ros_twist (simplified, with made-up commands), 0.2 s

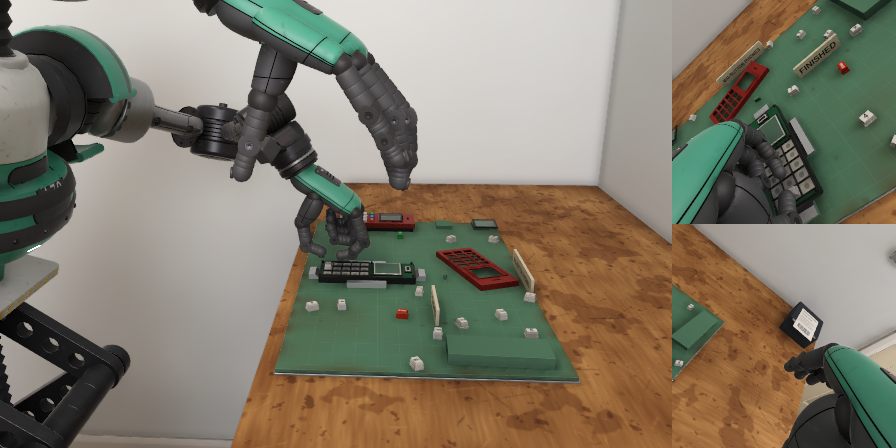R 496 -249 256, 0 0 -100, 100 0 0, 96, tips 15 -12 123, 21 106 124, 4 106 125, -13 107 122, -28 104 102. L 475 139 32, -8 0 -100, -100 2 8, 4, tips 18 -33 106, 18 -61 108, 6 -43 74, -10 -41 66, -21 -40 59. Base. Camera 540 -726 365, -6 95 -31, 100 7 0

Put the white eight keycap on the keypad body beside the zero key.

right_twist: {linear: {x: 0.000, y: 0.000, z: 0.000}, angular: {x: 0.00, y: 0.00, z: 0.00}}
right_gripper: {position: 0.096}
right_thumb: {thumb_x: 0.000, thumb_y: 0.000, thumb_z: 0.000}
right_index: {index_x: 0.000, index_y: 0.000, index_z: 0.000}
right_middle: {middle_x: 0.000, middle_y: 0.000, middle_z: 0.000}
right_ring: {ring_x: 0.000, ring_y: 0.000, ring_z: 0.000}
right_little: {little_x: 0.000, little_y: 0.000, little_z: 0.000}
left_twist: {linear: {x: 0.040, y: -0.093, z: 0.011}, angular: {x: 0.01, y: -0.05, z: -0.44}}
left_gripper: {position: 0.010}
left_thumb: {thumb_x: 0.000, thumb_y: 0.010, thumb_z: 0.000}
left_index: {index_x: 0.000, index_y: -0.012, index_z: -0.002}
left_middle: {middle_x: 0.000, middle_y: 0.000, middle_z: 0.000}
left_ring: {ring_x: 0.000, ring_y: 0.000, ring_z: 0.000}
left_little: {little_x: 0.000, little_y: 0.000, little_z: 0.000}
cmd_vel: {linear: {x: 0.000, y: 0.000}, angular: {z: 0.00}}
